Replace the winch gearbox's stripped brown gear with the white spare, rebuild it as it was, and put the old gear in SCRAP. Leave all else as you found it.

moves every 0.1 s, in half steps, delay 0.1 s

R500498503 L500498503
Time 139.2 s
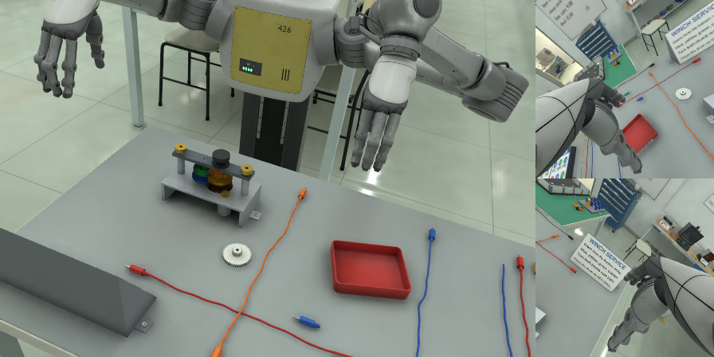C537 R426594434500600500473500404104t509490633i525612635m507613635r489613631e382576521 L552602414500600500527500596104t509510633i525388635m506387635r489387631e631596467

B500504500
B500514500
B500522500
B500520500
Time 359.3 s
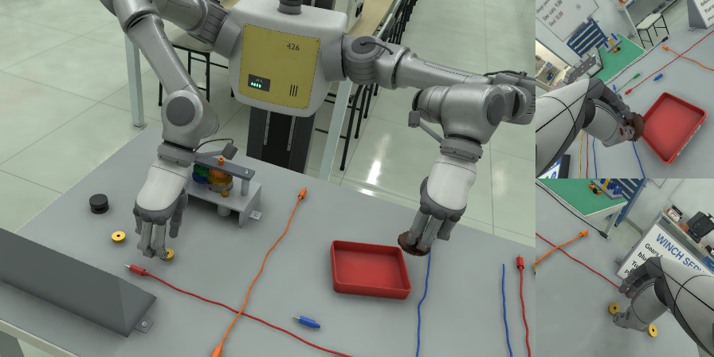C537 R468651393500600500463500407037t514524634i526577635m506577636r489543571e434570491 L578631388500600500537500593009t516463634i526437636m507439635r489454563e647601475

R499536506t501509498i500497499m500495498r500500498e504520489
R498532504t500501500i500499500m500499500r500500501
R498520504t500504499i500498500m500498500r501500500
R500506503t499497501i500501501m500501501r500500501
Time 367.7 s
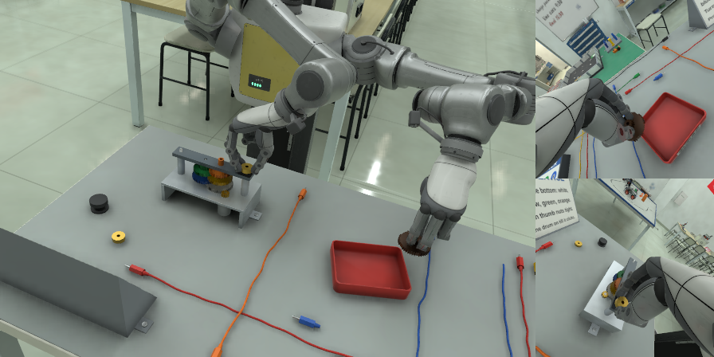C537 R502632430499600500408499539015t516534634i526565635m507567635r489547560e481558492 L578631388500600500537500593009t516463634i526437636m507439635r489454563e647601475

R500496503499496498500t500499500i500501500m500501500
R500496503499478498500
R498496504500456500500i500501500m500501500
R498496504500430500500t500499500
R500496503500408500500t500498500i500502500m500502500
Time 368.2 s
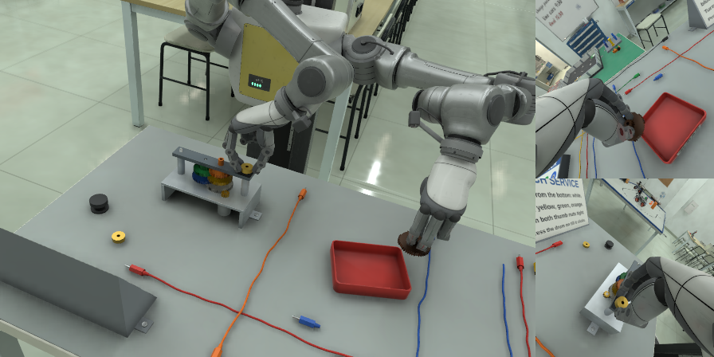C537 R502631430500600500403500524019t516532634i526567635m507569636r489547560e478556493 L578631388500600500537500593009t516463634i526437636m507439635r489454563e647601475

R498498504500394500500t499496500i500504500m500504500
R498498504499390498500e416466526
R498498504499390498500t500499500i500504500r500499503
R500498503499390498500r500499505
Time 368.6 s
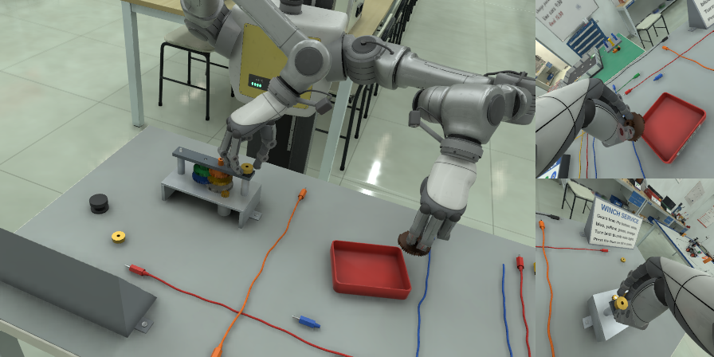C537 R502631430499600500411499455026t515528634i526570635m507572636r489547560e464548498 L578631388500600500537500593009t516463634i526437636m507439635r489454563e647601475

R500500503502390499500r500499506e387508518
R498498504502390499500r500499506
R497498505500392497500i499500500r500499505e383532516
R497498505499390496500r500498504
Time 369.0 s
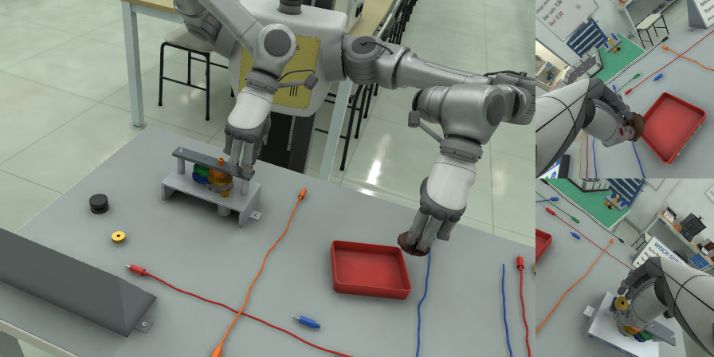C537 R502631430499600501469500405028t515529634i526573635m507573636r489545567e442547503 L578631388500600500537500593009t516463634i526437636m507439635r489454563e647601475

R497500502500394497500e412542511
R496500501500398497500
R497498500500404497500
R499496498499408496500e447582475
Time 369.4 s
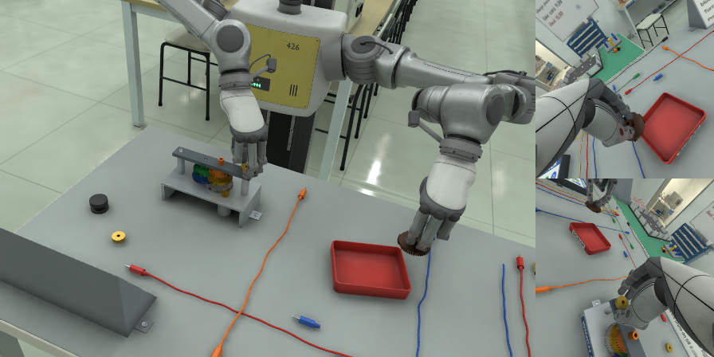C537 R502631430498600501543501410028t515529634i525573635m507573636r489544571e423555505 L578631388500600500537500593009t516463634i526437636m507439635r489454563e647601475

R500498500500410497500e446630454
R496500501502402499500e466654438
R496500501502394499500
R498500501502390499500
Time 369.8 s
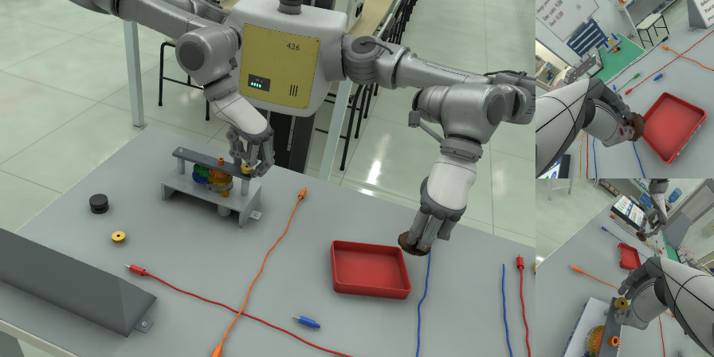C537 R502631430499600499585501448027t515529634i525573635m507573636r489544571e414576498 L578631388500600500537500593009t516463634i526437636m507439635r489454563e647601475

R501500504502390499500
R501500504503390500500e597546439
R500500503503400500500
R501500504503438500500
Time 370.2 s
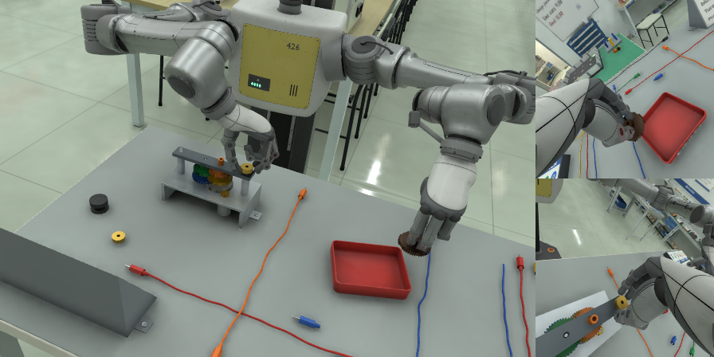C537 R502631430500600498597500523027t515529634i525573635m507573636r489544571e425592486 L578631388500600500537500593009t516463634i526437636m507439635r489454563e647601475

R501500504503476500500
hold
hold
Rt500502500i500498500m500497500
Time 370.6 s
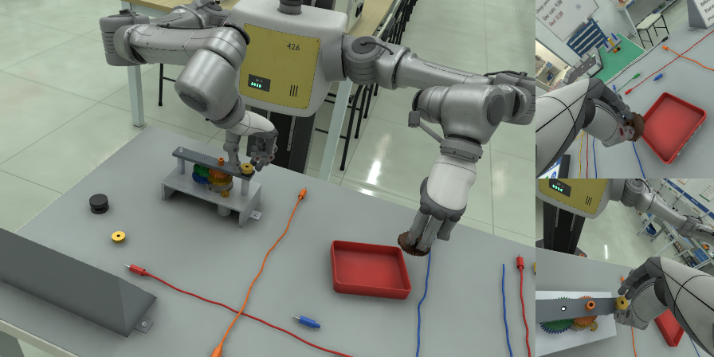C537 R502631430501600500582500558027t515529634i525573635m507573636r489544571e434594482 L578631388500600500537500593009t516463634i526437636m507439635r489454563e647601475

Rt501505500i500495500m500494500
Ri500495500
Rt500499500i500495500m500494500
R498498504t500499500i500495500m500494500
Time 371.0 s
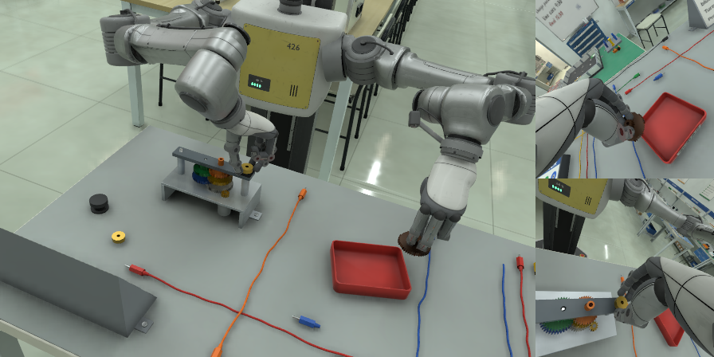C537 R502632430500600500582500557021t515531634i525568636m507568636r489544571e434594482 L578631388500600500537500593009t516463634i526437636m507439635r489454563e647601475

Ri500494500m500499500
Rt501505499i500498499m500497498
Rt501513497i499497498m500495497r500500498
Rt502517495i499495497m499492496r500500497
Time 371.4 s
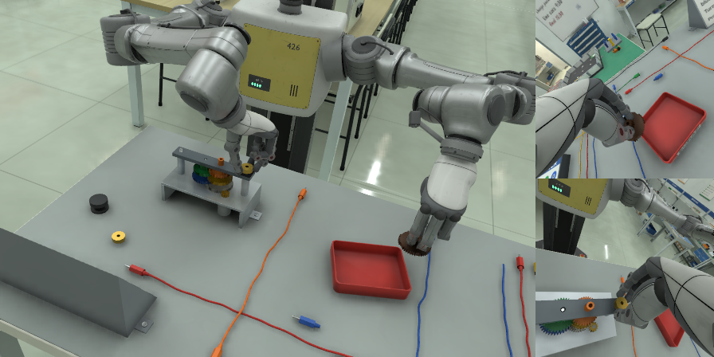C537 R502631430500600500582500557019t515530634i526565636m507566636r489544571e434594482 L578631388500600500537500593009t516463634i526437636m507439635r489454563e647601475

Rt501513497i499495498m499493497r500500497
R498498504500510500500t501511497r500500497
R500498503500550500500t501511497r500500497
R497498502498592501500t501511497r500500497e415476542
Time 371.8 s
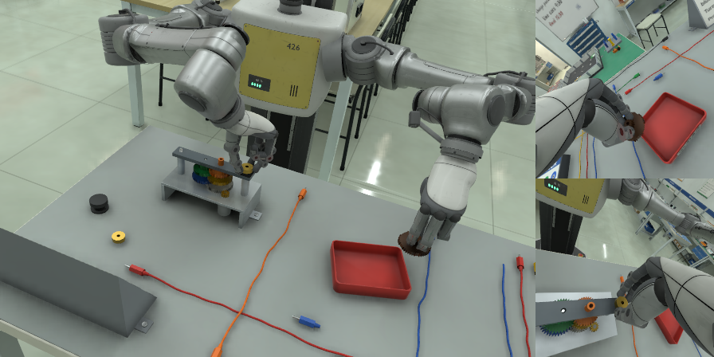C537 R502632430500600500583500555017t516532634i526566635m506566635r489544567e433594482 L578631388500600500537500593009t516463634i526437636m507439635r489454563e647601475

R495498504500612500500t501512497i499494499r500501497
R498498504499614498500t501513496i499493498m500493497r500501497e423442561
R498498504498610497500t501514496i498491498m500491497r500501497
R499498506498604497500t501515495i498491497e478404556
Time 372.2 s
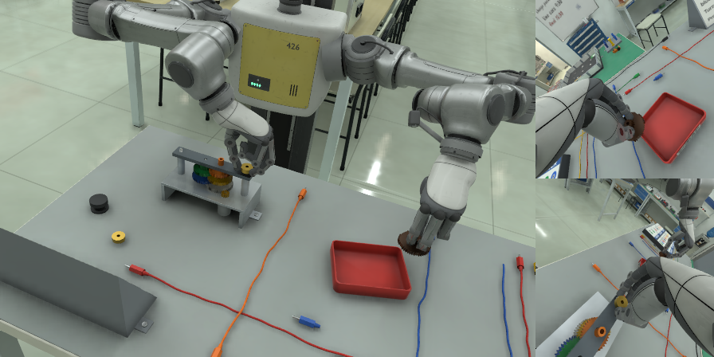C537 R502632429499600500597501477016t516533634i526566635m506565635r489545563e417586492 L578631388500600500537500593009t516463634i526437636m507439635r489454563e647601475

R499498506499600498500t501515495r500501498
R499498506499596498500t501516495
R499498506499596498500t500515495m500492496r500502499e534438514
R499498506497604500500t500515495
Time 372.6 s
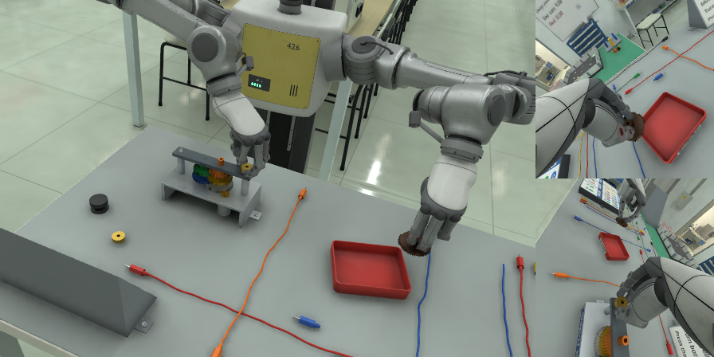C537 R502632430500600501559501419015t516534634i526566635m506565636r489546561e415567502 L578631388500600500537500593009t516463634i526437636m507439635r489454563e647601475

R501498504498612501500t500515496
R502498503498616501500t500514496e593460475
R501498502498618501500t500514496
R500498503498618501500t500515496e621468473
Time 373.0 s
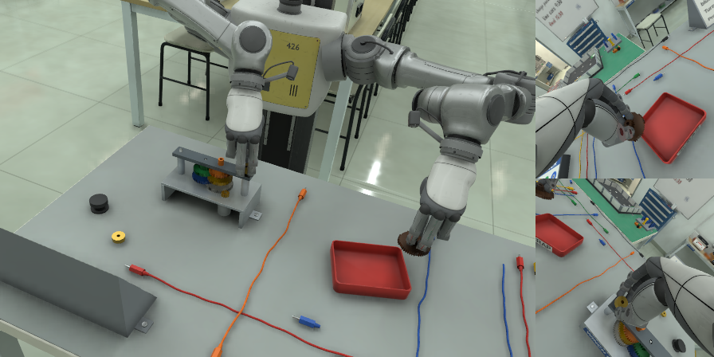C537 R502632430501600501484501401016t516534634i526566635m506565635r489547560e428557501 L578631388500600500537500593009t516463634i526437636m507439635r489454563e647601475

R500498503500616503500t500515495
R501498502500616503500t500516495e628492472
R501498502500618503500t500516495e632500477
R500498503500618503500t500516495m500493497
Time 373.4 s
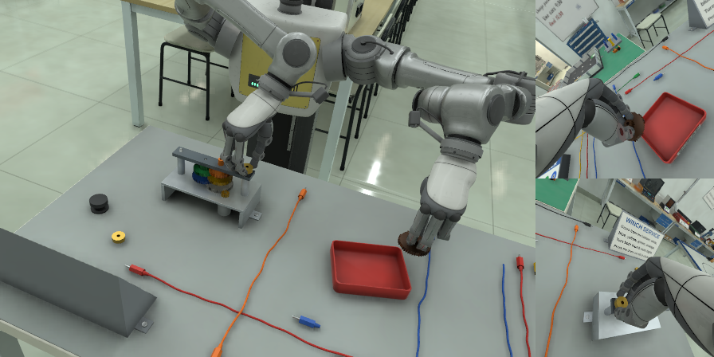C537 R502632430501600500416501446016t516533634i526565635m506565635r489547560e451553496 L578631388500600500537500593009t516463634i526437636m507439635r489454563e647601475

R500498503501616502500t500516495e619526480
R498498501501616502500t500516495e610536481
R501496502500598503500t500516495
R501496502501556502500t500516495
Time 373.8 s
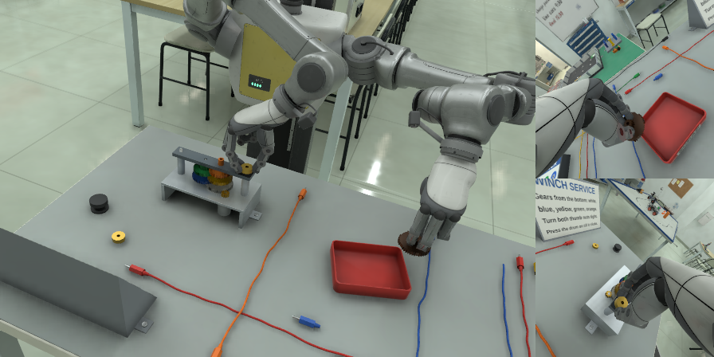C537 R502632430501600500403501525016t516533634i526565635m506565635r489547560e474556493 L578631388500600500537500593009t516463634i526437636m507439635r489454563e647602475

Rt500515495
Rt499515496
Rt499515495
Rt499509497i499495498m500495498
R500496503498498501500t500502500i500499500m500499500
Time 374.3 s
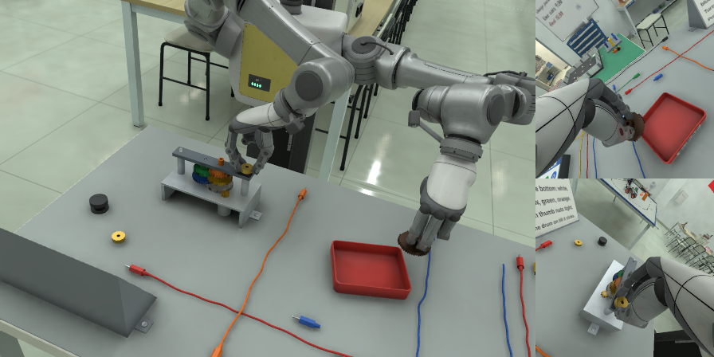C537 R502632430500600500408500539016t516533634i526565635m506565635r489547560e479559491 L578631388500600500537500593009t516463634i526437636m507439635r489454563e647601475

R500494503498488501500t500499500i500501500m500501500
R498494501500468500500
R498496501500444500500t500499500i500501500m500501500e489468519
R497496502500418500500e482446535
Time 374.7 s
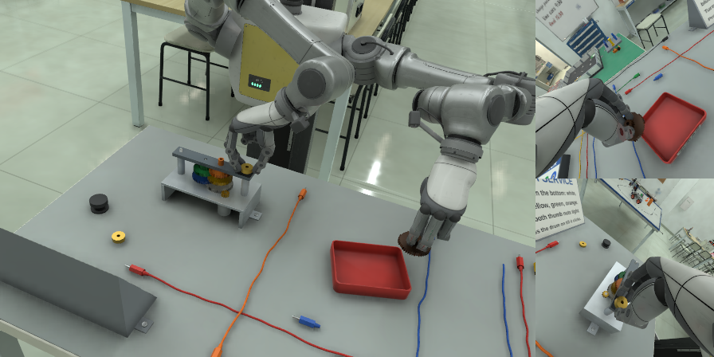C537 R502632430500600500404500530019t515532634i526567636m506567636r489547560e477558492 L578631388500600500537500593009t516463634i526437636m507439635r489454563e647601475

R499498506500400500500t499497500i500504500m500503499
R498498504500392500500t499496499e415464524
R497498502499390498500t500498500
R497498502499390498500i500502500m500503500r500498504
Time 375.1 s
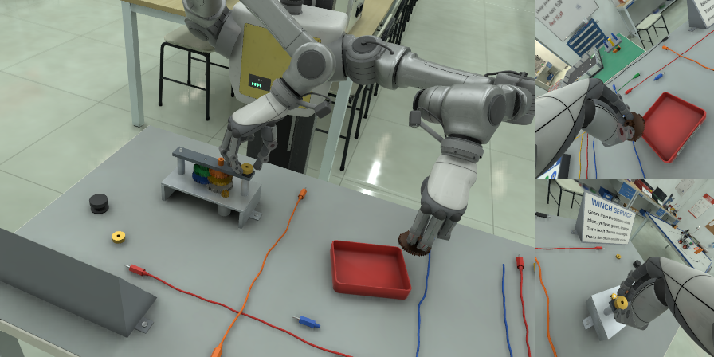C537 R502631430499600500407499464025t515529634i526570635m506570635r489547560e468547498 L578631388500600500537500593009t516463634i526437636m507439635r489454563e647601475

R498498504500392497500r500499505e388500520
R501498504500392497500r500499506
R498498504500390497500m501501500r500499506
R497500502500390497500e386538514
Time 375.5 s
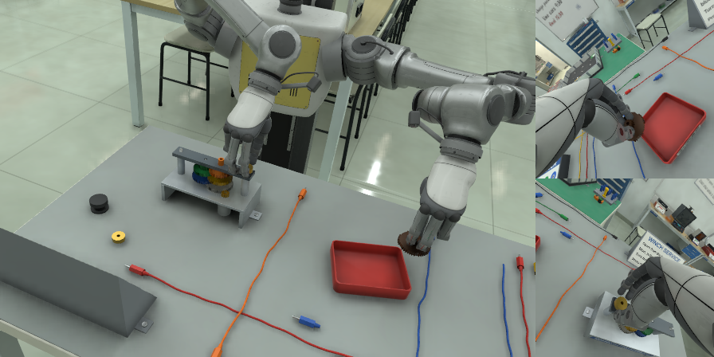C537 R502631430499600500459500409028t515528634i526572635m506572635r489546565e445546503 L578631388500600500537500593009t516463634i526437636m507439635r489454563e647601475

R496500501500392497500r500498504
R497498502499398498500
R496498501500404497500
R497496500500408497500
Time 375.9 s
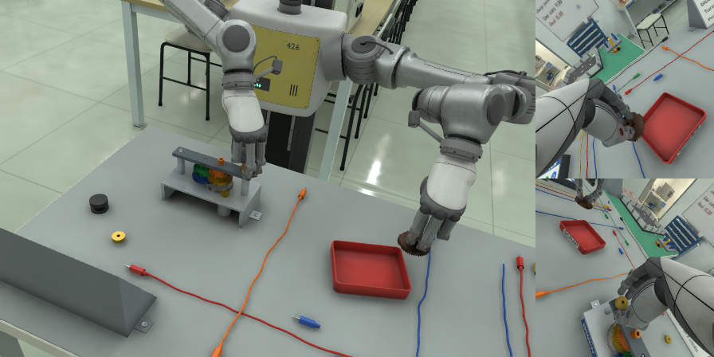C537 R502632430498600500534501406028t515528634i526572635m507573635r489543571e425554505 L578631388500600500537500593009t516463634i526437636m507439635r489454563e647601475

R499498498500412497500e448596467
R499498498500408497500e451640447
R494502499503400498500
R497500502503392498500
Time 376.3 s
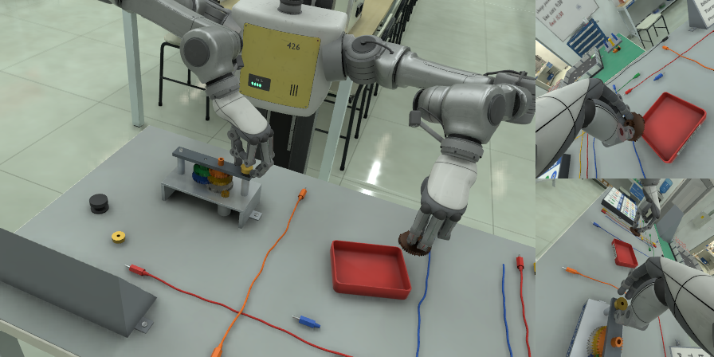C537 R502631430498600499585501447028t515528634i526572635m507573635r489543571e415571500 L578631388500600500537500593009t516463634i526437636m507439635r489454563e647601475

R501498504502390499500
R501500504503390500500
R500502503503390500500e604542438
R500502503504414499500
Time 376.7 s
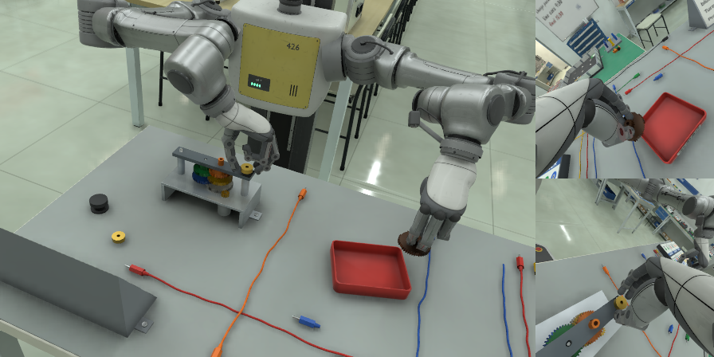C537 R502631429499600498598501521028t515528634i526572635m507573635r489543571e423590488 L578631388500600500537500593009t516463634i526437636m507439635r489454563e647601475

R499498506504456499500
hold
R497498505501498502500
hold
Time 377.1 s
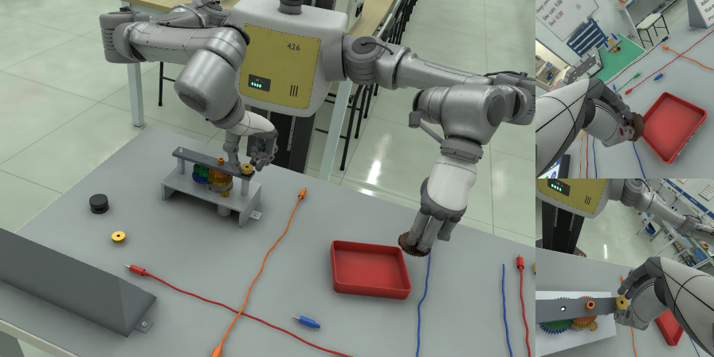C537 R502632430501600499582500557028t515528634i526572635m507573635r489543571e434592483 L578631388500600500537500593009t516463634i526437636m507439635r489454563e647601475

hold
Rt500503500i500496500m500497500
Rt501504500i500495500m500496500
Rt501504500i500495500m500496500
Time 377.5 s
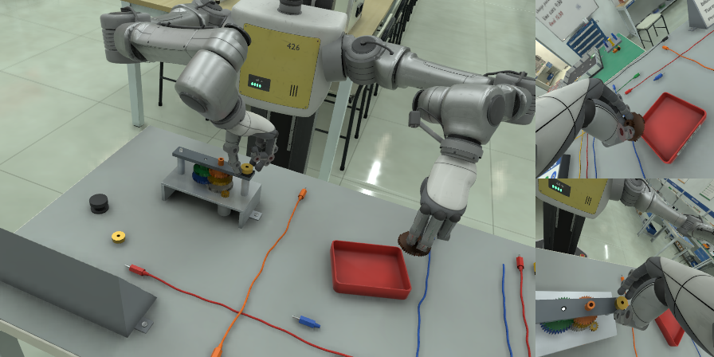C537 R502632430500600500582500557028t515528634i526572635m507573635r489543571e434592482 L578631388500600500537500593009t516463634i526437636m507439635r489454563e647601475

Rt501504500i500494500m500496500
Rt500499500i500495500m500496500
Ri499499500m500496500
Rt500503499i499497499m500499500
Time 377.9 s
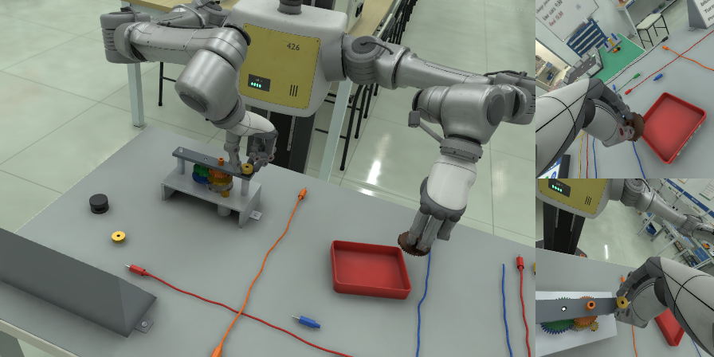C537 R502632430500600500582500557019t515532634i526566636m507568635r489543571e434592482 L578631388500600500537500593009t516463634i526437636m507439635r489454563e647601475

Rt501512497i499494498m499498498r500501498
Rt502518495i499491497m499495497r500500497
Rt502518495i498490497m499493497r500500497
R500498503500524500500t501517496r500500497
R500498503498570501500t501516496r500500497
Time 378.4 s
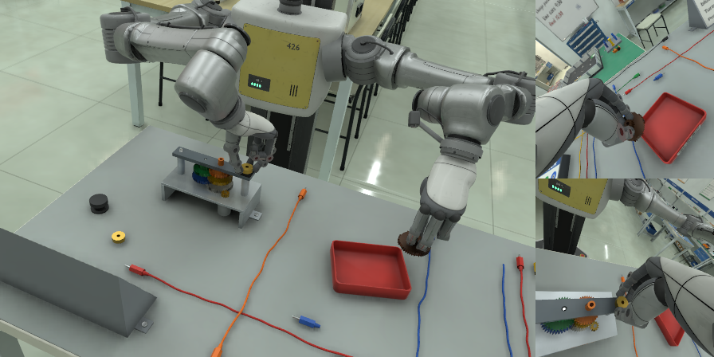C537 R502632430500600500582500557017t516533634i526565636m506566635r489543568e434592482 L578631388500600500537500593009t516463634i526437636m507439635r489454563e647601475

R497498502498602501500t501517495r500500497e409472549
R497498502499614498500t501517495r500501497e413448561
R497498502498612497500t501516495r500501497
R500498503498604497500t501516495r500501497e462416558
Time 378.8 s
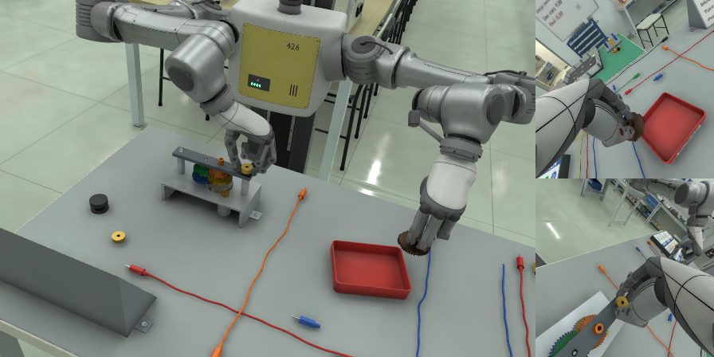C537 R502632430499600500599501488016t516533634i526565636m506567635r489544564e419586491 L578631388500600500537500593009t516463634i526437636m507439635r489454563e647601475

R500498503498598497500t501516495r500501497e495396552
R500498503499596498500t501516495
R498498504499594498500t500516495r500501499
R498500504499596498500t500516495r500501499
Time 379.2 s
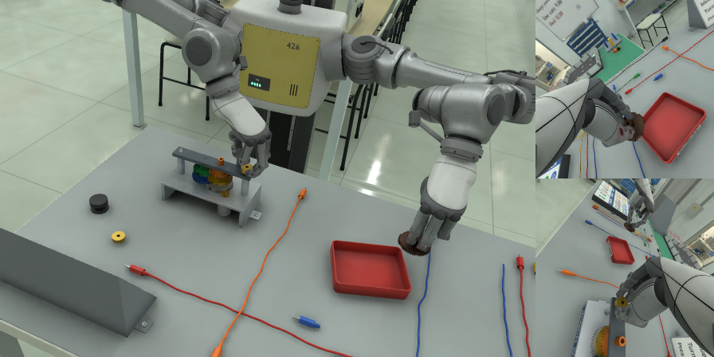C537 R502632430499600501574501433016t516533634i526565636m506566635r489545561e416566502 L578631388500600500537500593009t516463634i526437636m507439635r489454563e647601475

R500500503498604501500t500516495e555458495
R500500503498610501500t500516495
R500498503498614501500t500515495e598460479
R498498501498616501500t500515495
